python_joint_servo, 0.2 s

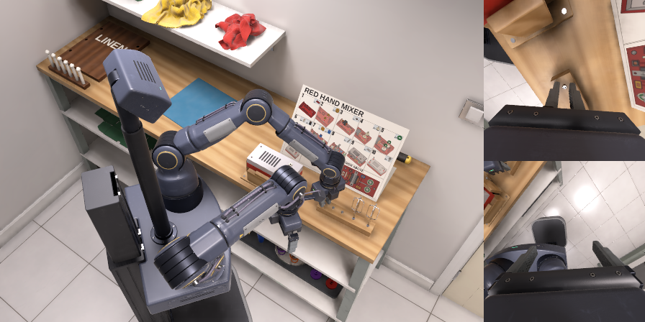R joints -41 -12 -21 108 -23 92 23, 296 -242 346, 0 0 -100, -1 -100 0, 110. L joints -21 65 4 68 -26 57 137, 552 -21 45, 0 0 -100, 99 13 0, 18. Torso joints 576. Base. Camera 17 -838 1484, 17 60 -79, 95 -30 -2
right.servo_j([-0.718, -0.218, -0.359, 1.877, -0.398, 1.598, 0.395])
right.gripper.move(0.110)
left.servo_j([-0.369, 1.141, 0.063, 1.194, -0.459, 0.997, 2.386])
left.gripper.move(0.018)
torso.move(0.576)
base.move(0.000, 0.000, 0.000)

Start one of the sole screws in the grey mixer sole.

left.servo_j([-0.365, 1.140, 0.065, 1.194, -0.456, 0.996, 2.382])
left.gripper.move(0.000)
